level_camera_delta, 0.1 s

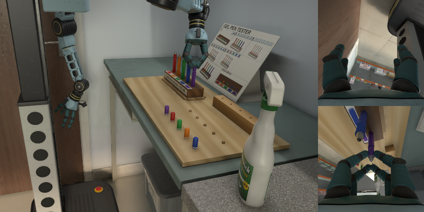R 151 259 1011, 1 91 -42, 100 0 1, 9, tips 19 -12 131, 19 13 131, -19 5 130, -19 -6 130. L -499 680 1344, -51 86 -8, 55 25 -79, 112, tips 19 66 131, 19 -66 131, -19 -66 131, -19 66 131. Base. Camera 1323, 2 40 92, 100 -5 0

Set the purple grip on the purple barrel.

R490500503499579501491t500508497i500488495m500489495r500511495 L500500500500500500500r500500500 B500500500
